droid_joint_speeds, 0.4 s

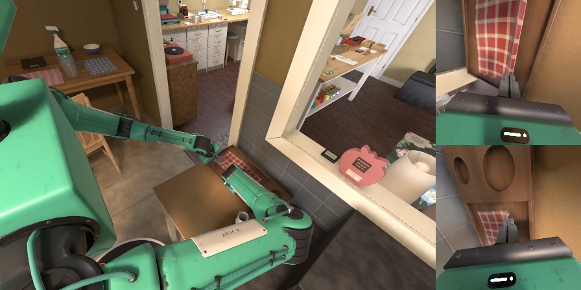R joints 74 15 -117 79 -138 52 1, 670 -50 35, 50 1 -87, -87 -4 -50, 2. L joints 35 27 -58 87 20 -67 -37, 661 160 34, 51 0 -86, -86 -2 -51, 2. Torso joints 741. Base. Camera 198 -358 855, 46 53 -71, 80 -60 8

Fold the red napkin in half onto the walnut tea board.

[0.01, 0.00, 0.00, 0.02, -0.01, 0.02, 0.01, 0.84, 0.00, 0.00, 0.00, 0.01, 0.01, -0.01, 0.00, 0.84, 0.000, 0.000, 0.000, 0.000]
